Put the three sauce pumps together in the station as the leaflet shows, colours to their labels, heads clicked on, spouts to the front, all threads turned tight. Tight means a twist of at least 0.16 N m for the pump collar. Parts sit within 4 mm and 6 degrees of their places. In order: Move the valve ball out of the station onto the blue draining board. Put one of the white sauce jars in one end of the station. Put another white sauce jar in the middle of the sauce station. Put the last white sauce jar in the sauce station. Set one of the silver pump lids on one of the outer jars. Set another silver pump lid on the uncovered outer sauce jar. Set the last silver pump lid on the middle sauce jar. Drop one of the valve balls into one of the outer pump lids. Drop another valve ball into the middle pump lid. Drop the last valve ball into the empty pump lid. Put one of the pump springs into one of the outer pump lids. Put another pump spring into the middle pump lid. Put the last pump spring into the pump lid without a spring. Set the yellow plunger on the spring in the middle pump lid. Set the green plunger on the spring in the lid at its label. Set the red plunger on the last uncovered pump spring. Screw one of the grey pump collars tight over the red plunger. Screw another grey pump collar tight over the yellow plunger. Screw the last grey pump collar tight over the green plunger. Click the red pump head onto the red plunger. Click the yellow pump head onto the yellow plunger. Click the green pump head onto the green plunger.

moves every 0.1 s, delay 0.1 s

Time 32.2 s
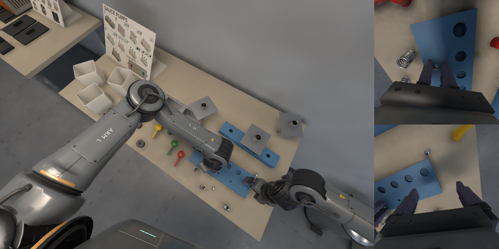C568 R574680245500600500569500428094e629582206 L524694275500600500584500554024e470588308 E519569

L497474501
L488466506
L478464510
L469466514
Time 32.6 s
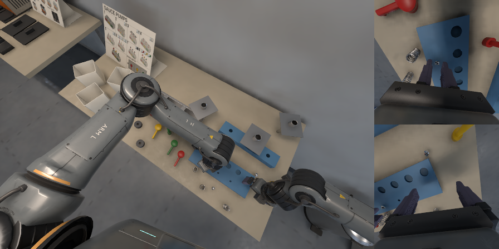C568 R574680245500600500569500428094e629582206 L521682276500600501584499554024e463580313 E519569

L464470516e462473516
L462474517
L461476518
L461479518
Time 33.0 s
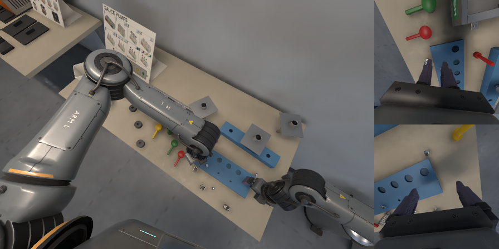C568 R574680245500600500569500428094e629582206 L505669284501600500584499554024e445569319 E519569

L463484516
L471493512
R500498501500500500460 L481501508
R496490509 L491502504
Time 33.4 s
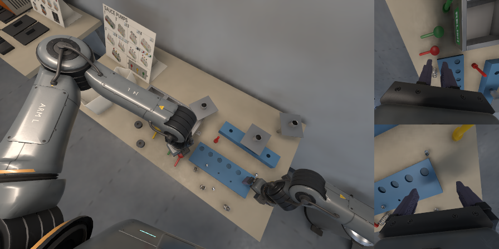C568 R574680245500600500569500428094e629582206 L491663290500600500584499554024e430566320 E519569

R490481520501501499500
R483477533502501498500e490490543 L500500502
R479478541502500498500e485478556
R477479544502501497500e478470562
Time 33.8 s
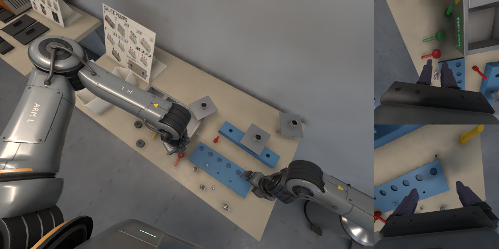C568 R569672256502600502568501427094e625577223 L489664291500600500584500554024e429566320 E519569

R477481545502501497500e473466559
R476482545502501498500e469468551
R476482545502501498500e468475543
R476482545502500498500e468475537
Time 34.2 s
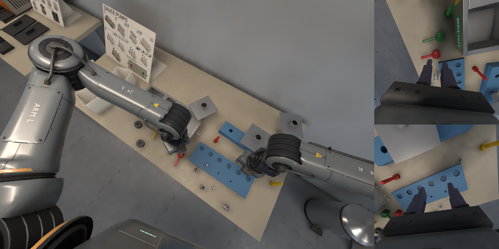C568 R559663276506600505567500426054e613563246 L489664291500600500584500554024e429566320 E519569

R476483545503500498500e466478533
R476485546503501497500
R475488546502501497500
R475492547502501498500
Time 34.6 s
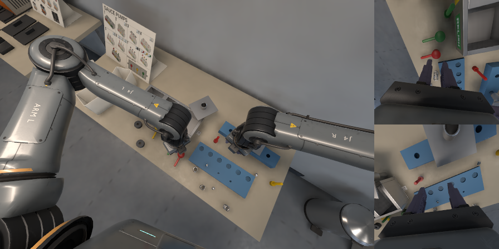C568 R548656296510599509566500425054e597556261 L489664291500600500584500554024e429566320 E519569

R475496548502501498500
R475497547e460499522
R474497546e454491520
R475498547501501500500e452495518
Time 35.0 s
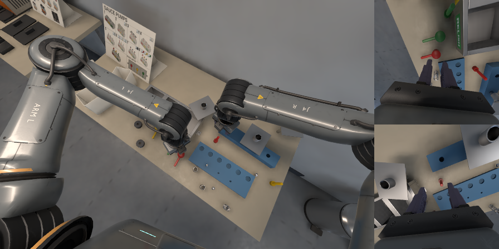C568 R537655318513599510565499424054e578555271 L489664291500600500584500554024e429566320 E519569

R475498548e453503515
R475502546
R477505542
R482508532501501500500
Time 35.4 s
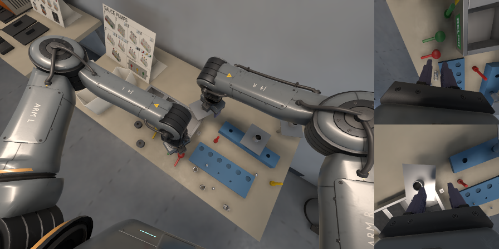C568 R526655338513599510565499424054e556559278 L489664291500600500584500554024e429566320 E519569

R489509521
R496507510
hold
hold
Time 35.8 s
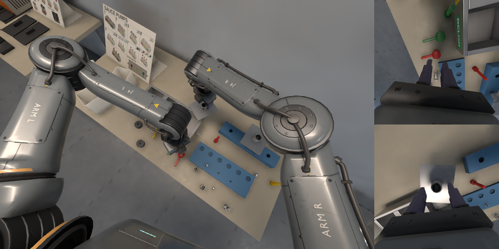C568 R522658346513599511564500423054e547564278 L489664291500600500584500554024e429566320 E519569

hold
hold
hold
hold
R499511500500500500492
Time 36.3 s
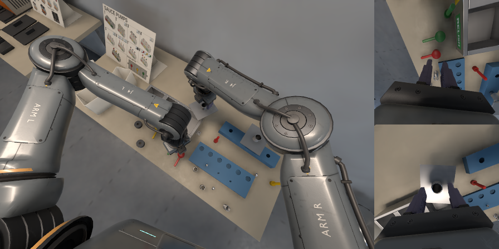C568 R522658346513599511564500423054e547564278 L489664291500600500584500554024e429566320 E519569

R499522500500500499490
R499524500
R499519500
R500510500
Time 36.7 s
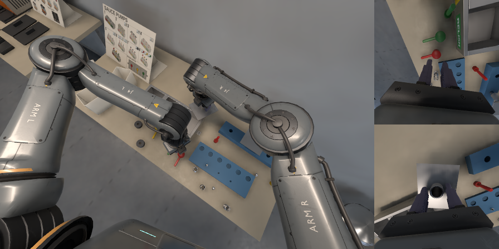C568 R522667346514598511564499423044e544570278 L489664291500600500584500554024e429566320 E519569

R500503500
hold
R500500500500500500478
hold
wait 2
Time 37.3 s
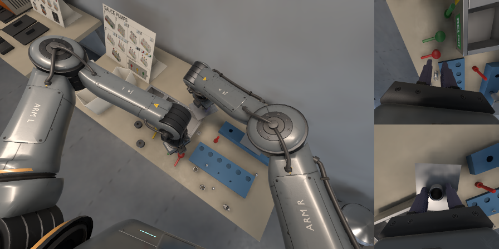C568 R522668346514598511564499423042e544571278 L489664291500600500584500554024e429566320 E519569

hold
hold
hold
hold
R500487500 L491493508500498500505
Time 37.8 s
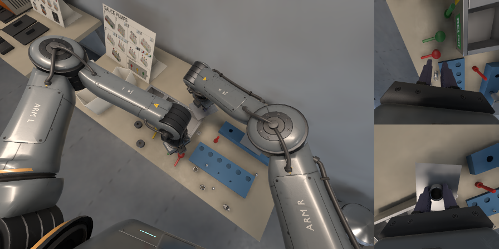C568 R522668346514598511564499423030e544571278 L489664291500600500584500554024e429566320 E519569

R500473500 L481487519500495500500
R501463502 L471488530500493500500e461487494
R502459500 L465493536500493500500
R508454495500500500500 L463497537499492500500
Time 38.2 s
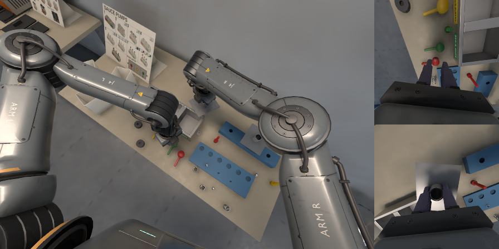C568 R522652346514598511564500423030e548561278 L478659303500600500579500561029e412561318 E519569

R514452491e527462493 L462499537500492500500
R524457486500500501500e534459490 L462500538500492500500
R531463480e538458485 L462499539500492500500
R538471476e542465481 L462500538500492501500
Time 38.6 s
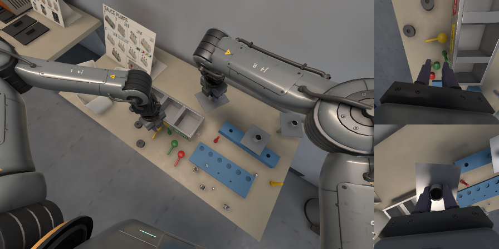C568 R532634340513598512564501424030e562544273 L461659320501600500571500571029e394561312 E519569

R541477474e545474479 L462500537500492501500
R543481473e545481477 L463499538501492500500
R543483473e543484475 L462499539501492500500
R542486473e541487473 L461500538500492500500
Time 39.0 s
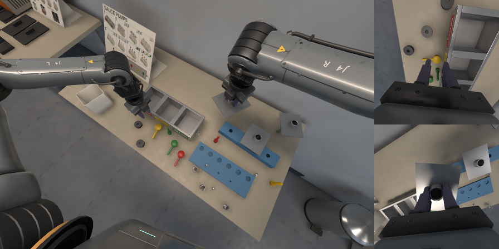C568 R550625328513598512564501424030e582534263 L444659337500600500561500579029e384561306 E519569

R540489475e537491474 L462499538500492500500
R531497481e527497480 L463499538500492501500
R520504488e517501488 L462499538501492501500
R509504494e508501495 L461499538501492500500
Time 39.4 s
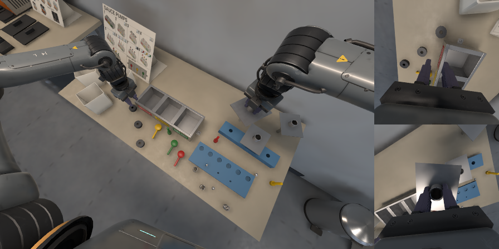C568 R563623319513599511564501423030e595532254 L428658354500600500551500586029e382561305 E519569

L461499539500492500500
L463500539500492501500
L463500538501492501500
L464502536501492500500
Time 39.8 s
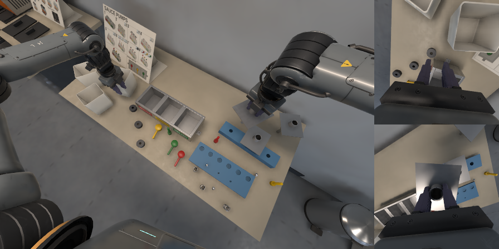C568 R564624318513599511564500423030e595533254 L411659371500600499540500592029e386563308 E519569

R500499500 L466505533500493500500
L475509526500494500500
L486511517501496501500
L493508507501498501500
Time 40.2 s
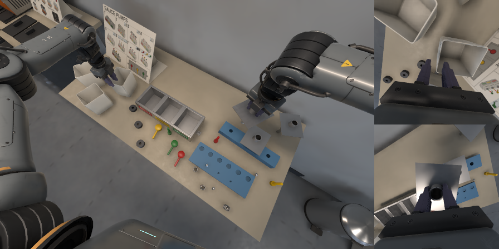C568 R564624318513599511564500423030e595533254 L400662383500600499532500595029e396568313 E519569

L497503502
hold
hold
hold
hold
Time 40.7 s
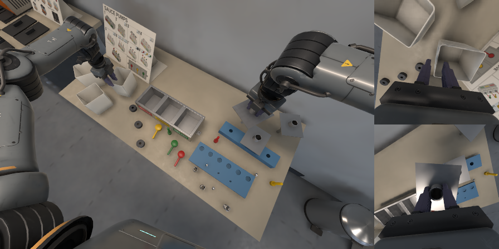C568 R564624318513599511564500423030e595533254 L399663383500600500531500595029e397568313 E519569

hold
L500508500500500500492
L500517500500500500490
L500521500
L500520500500500500491
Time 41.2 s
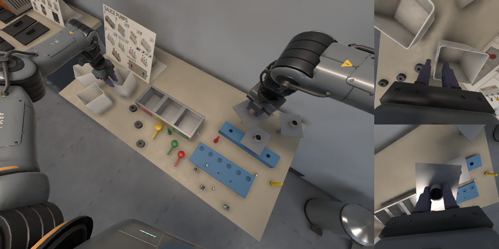C568 R564624318513599511564500423030e595533254 L399668383500600500531500595020e399572314 E519569

L500517501
L500514500
L501508500
hold
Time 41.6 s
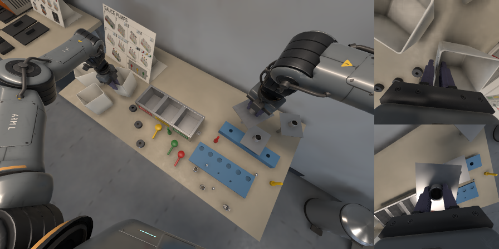C568 R564624318513599511564500423030e595533254 L399675383500600500531500595017e401576314 E519569

hold
L499499500500500500482
hold
L500500500
hold
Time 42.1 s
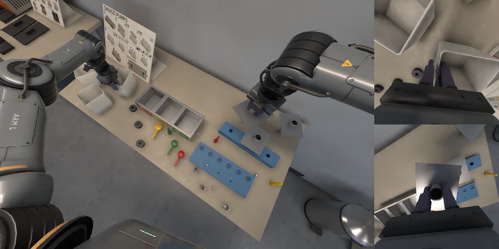C568 R564624318513599511564500423030e595533254 L399675383500600500531500595017e401576314 E519569

hold
hold
hold
hold
L501486500500501500500
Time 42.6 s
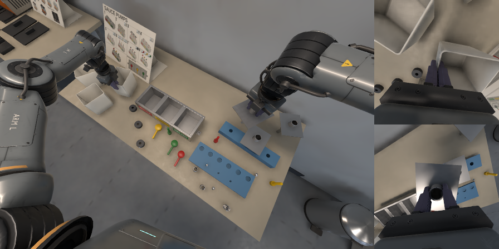C568 R564624318513599511564500423030e595533254 L399675383500600500531500595006e401576314 E519569

L503471499500502500500
L510460495500504500500e482469494
L518457488500506500500
L527461482500507500500
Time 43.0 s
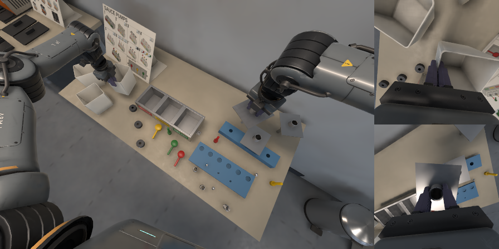C568 R564624318513599511564500424030e595532253 L402661381500600500536500593006e393564311 E519569

L533467478500507499500
L538473476500506499500
L541479474500506500500
L543487473500507500500
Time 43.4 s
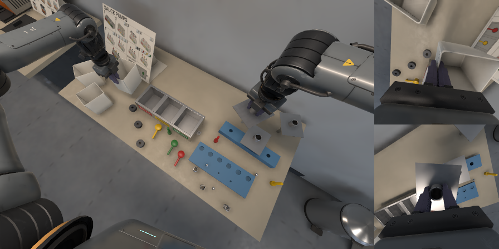C568 R564624318513599511564500423030e595532253 L417647371500600501545499589006e387557307 E519569

L544493473499507499500e501494500
L542500473499506499500e504496502
L539507476500505500500e506501504
L528513482500504500500e507505505
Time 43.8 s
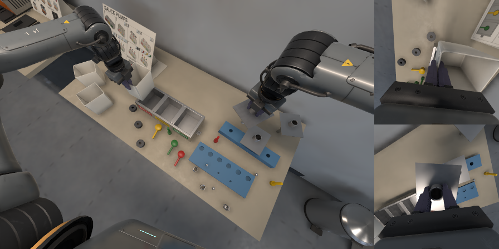C568 R564624318513599511564500423030e595533253 L435646359500600500554500584006e388556308 E519569

L517513490500504499500e506504504
L507508496
hold
hold
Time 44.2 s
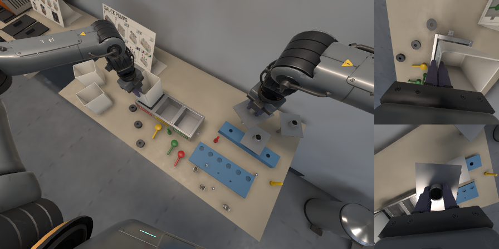C568 R564624318513599511564500423030e595532254 L442650355500600500557500582006e390557309 E519569

hold
hold
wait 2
L499505500501500499500
L499510499502500499500
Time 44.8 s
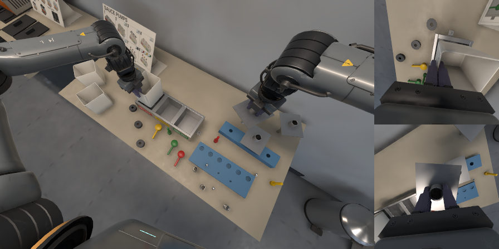C568 R564624318513599511564500423030e595532253 L442651355501600501557499582006e389558309 E519569

L499511498502500499500
L500510500
L500507501
hold
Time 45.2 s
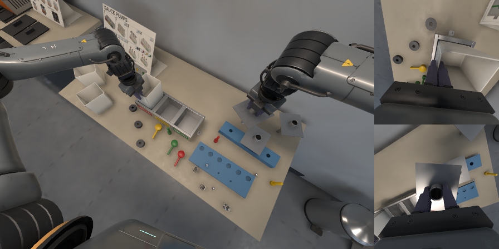C568 R564624318513599511564500423030e595532254 L441655354502600502557497582006e388560309 E519569

L500499500
hold
hold
hold
L500510501
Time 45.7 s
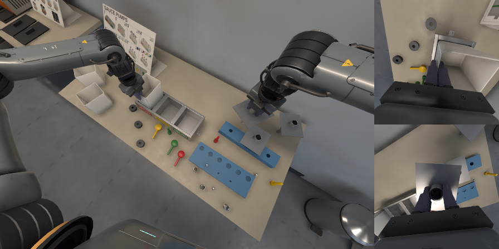C568 R564624318513599511564500423030e595532253 L441655354502600502557497582006e388560308 E519569

L501522501
L501529500
L501528500
L500523500
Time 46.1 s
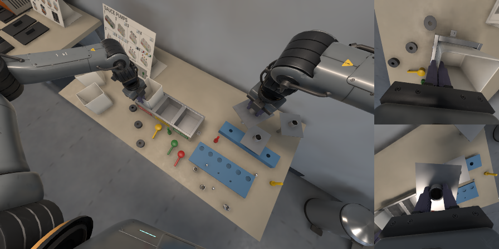C568 R564624318513599511564500423030e595532254 L442667354502600502557497582006e390565310 E519569

L500517501501499500500
L500512501
L500509500500500500500
Re500500500 Le504499502
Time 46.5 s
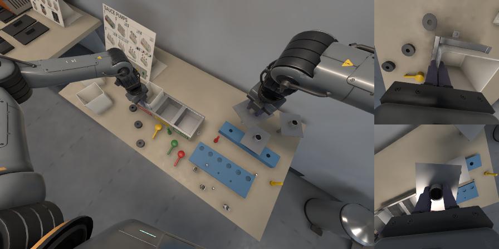C568 R564624318513599511564500423030e595532254 L441673354501600503557497582006e391568311 E519569

hold
L500501500
hold
L500501500500500500513
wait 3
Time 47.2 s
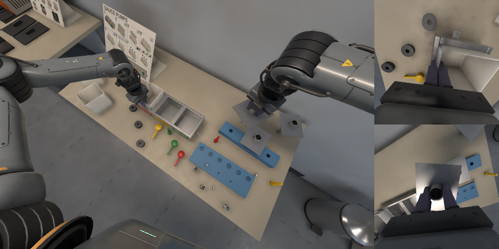C568 R564624318513599511564500423030e595533254 L441673354502600502557497582006e392567311 E519569

hold
hold
hold
hold
L500486500
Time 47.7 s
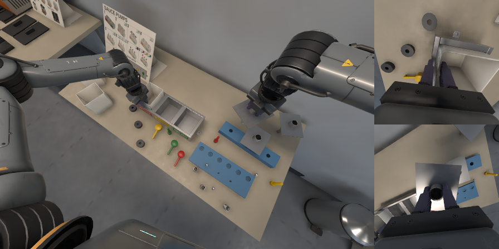C568 R564624318513599511564500423030e595533253 L441673354501600502557497582019e392567311 E519569

L499472501500500501500
L492465505502502503500
L483464509504504506510
L469469514506505510500
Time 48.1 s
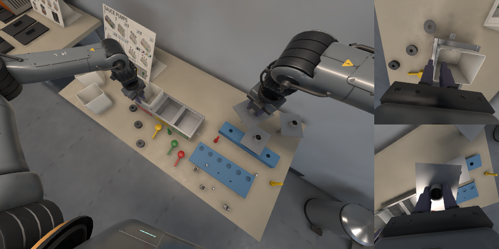C568 R564624318513599511564500423030e595533253 L438659356497600506559497580019e388561309 E519569

L457476520508506512500e490484492
L451484524509507513500
L448488525510507513500
L448490525510507512500
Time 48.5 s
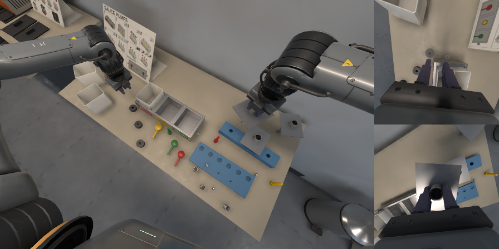C568 R564624318513599511564500424030e595533253 L417651367480596521568498574029e383557305 E519569

L448490526510507512500
L448491526511507512500
L450492526511507511500
L450494526512507510500e477515482
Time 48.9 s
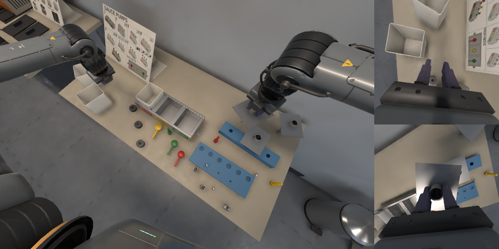C568 R564624318513599511564500423030e595533253 L394647378468587538575500566029e375558299 E519569

L449497526512507510500e476519478
L448502525512507510500e479516478
L450504526512508509500e481514480
L451506525508508506500
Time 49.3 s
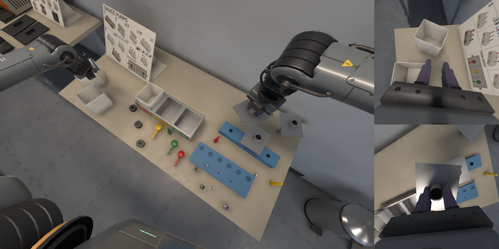C568 R564624318513599511564500423030e595533254 L372647390461573556582500557029e366565291 E519569

L452507524504508502500
L453508524502508500500
L453509524501508500500
L456513523501507500500
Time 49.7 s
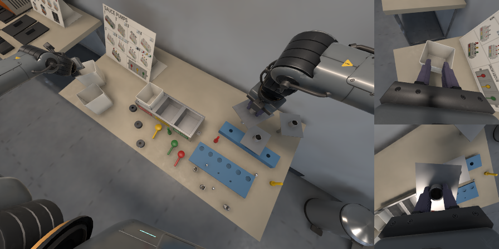C568 R564624318513599511564500423030e595533254 L351651401466571562588501547029e365568290 E519569

L460516521501507499500
L471515516500506499500
L482513511500504500500
L492508506
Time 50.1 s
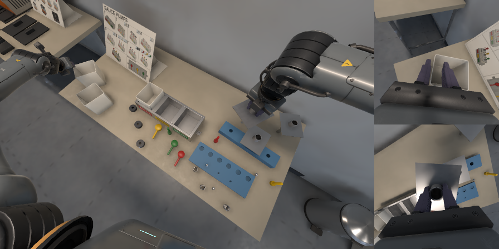C568 R564624318513599511564500423030e595533254 L337657408471571565592501540029e372574297 E519569

hold
hold
hold
hold
hold
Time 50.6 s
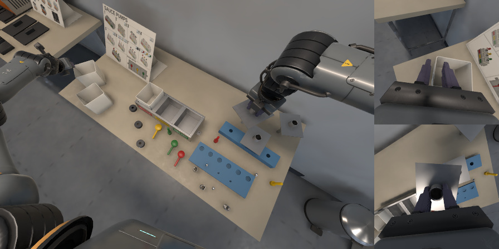C568 R564624318513599511564500423030e595533254 L336658408472571565592501540029e373575297 E519569

hold
L500510501500501499492
L500519502500501499490
L500522501
L500521501501500500491
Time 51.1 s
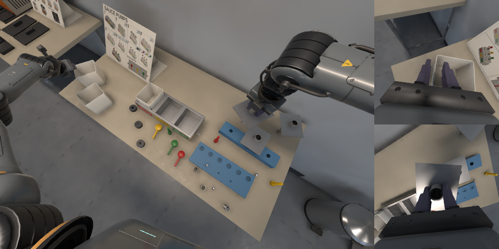C568 R564624318513599511564500423030e595533254 L336663409473571565592500539020e376580299 E519569

L500518500
L500515500
L500508500
hold
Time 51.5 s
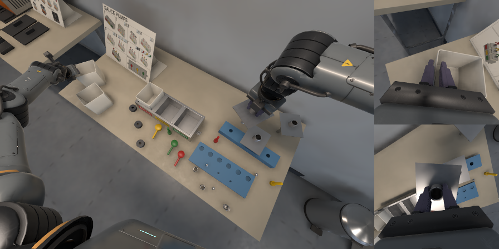C568 R564624318513599511564500423030e595533254 L336671409473571565592500539017e379585301 E519569

hold
L499500500500500500482
L500500500
hold
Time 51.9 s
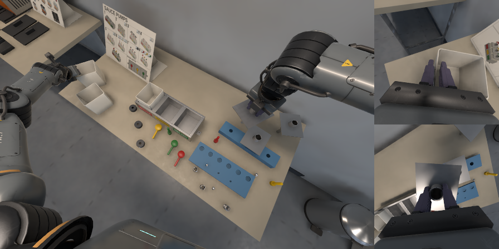C568 R564624318513599511564500423030e595533254 L336671409473570566592499539017e379585301 E519569

hold
hold
hold
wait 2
L500485500
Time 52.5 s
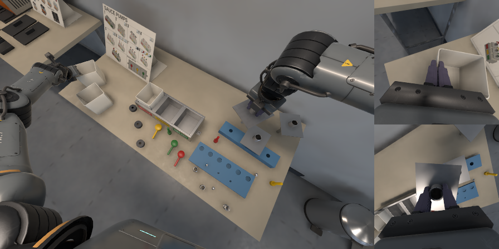C568 R564624318513599511564500423030e595533254 L336671409473570566592499539006e379585301 E519569

L500468500500499500500
L498454501500497500500
L500448500499495500500
L507447496499495499500
